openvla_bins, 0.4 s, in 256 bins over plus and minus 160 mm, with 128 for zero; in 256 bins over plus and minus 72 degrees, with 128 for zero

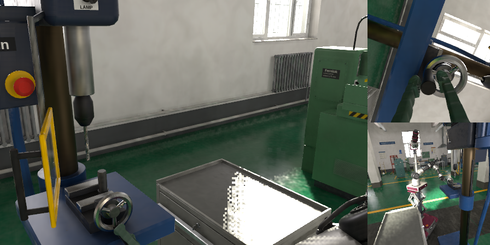R -131 260 751, -61 -24 76, -43 -71 -57, 29. Camera 1612, 0 -96 -30

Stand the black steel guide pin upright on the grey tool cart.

151 130 107 123 127 128 76
